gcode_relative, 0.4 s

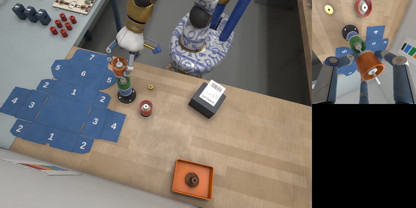R 521 -143 217, 42 -14 -90, 86 -26 44, 50, tips 0 -25 146, 32 19 146, -32 18 146. Base. Camera 797 108 718, -37 -14 -92, -46 88 5

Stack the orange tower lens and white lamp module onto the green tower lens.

G91 G1 X0.2 Y-0.3 Z-44.4 A0.0 B0.0 C0.0 S35.2
M100 (index) -0.4 -0.3 -1.0
M100 (middle) 1.1 0.4 -1.0
